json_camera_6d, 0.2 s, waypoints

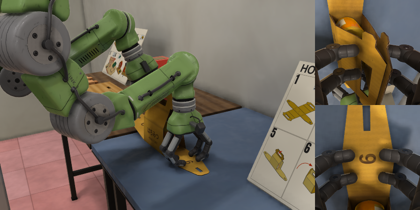R 81 153 978, 8 95 30, -90 20 -39, 30, tips 18 -23 131, 18 23 130, -18 23 130, -18 -23 130. L 2 -11 1093, 44 84 30, 79 -53 31, 25, tips 19 23 131, 18 -18 129, -18 -16 127, -18 16 128. Base. Camera 439, -8 -95 -29
{"right": {"position": [0.081, 0.153, 0.978], "rotation": [0.429, 0.237, -0.871, -0.900, 0.197, -0.390], "gripper": 0.030, "thumb": [0.018, -0.023, 0.131], "index": [0.018, 0.023, 0.130], "middle": [-0.018, 0.023, 0.130], "ring": [-0.018, -0.023, 0.130]}, "left": {"position": [0.002, -0.011, 1.093], "rotation": [-0.415, -0.101, 0.904, 0.793, -0.526, 0.306], "gripper": 0.025, "thumb": [0.019, 0.023, 0.131], "index": [0.018, -0.018, 0.129], "middle": [-0.018, -0.016, 0.127], "ring": [-0.018, 0.016, 0.128]}, "base": [0.000, 0.000, 0.000]}

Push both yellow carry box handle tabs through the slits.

{"right": {"position": [0.080, 0.157, 0.978], "rotation": [0.429, 0.235, -0.872, -0.900, 0.195, -0.390], "gripper": 0.033, "thumb": [0.018, -0.024, 0.131], "index": [0.018, 0.026, 0.132], "middle": [-0.018, 0.025, 0.132], "ring": [-0.018, -0.024, 0.131]}, "left": {"position": [0.002, -0.012, 1.093], "rotation": [-0.413, -0.100, 0.905, 0.786, -0.542, 0.299], "gripper": 0.006, "thumb": [0.019, 0.016, 0.128], "index": [0.018, -0.007, 0.123], "middle": [-0.018, -0.006, 0.121], "ring": [-0.018, 0.006, 0.122]}, "base": [0.000, 0.000, 0.000]}
